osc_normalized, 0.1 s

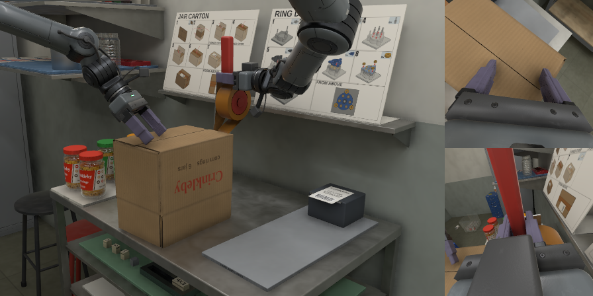R 728 -138 398, 55 83 0, 83 -55 4, 26. L 513 11 270, -5 -68 -74, -100 7 -1, 80. Base. Camera -528 -327 525, 95 15 -26, 15 -99 1

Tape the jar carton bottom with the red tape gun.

[-0.030, 0.030, -0.026, 0.006, 0.008, -0.002, 1.00, 0.000, 0.000, 0.000, 0.000, 0.000, 0.000, -0.70, 0.000, 0.000, 0.000]
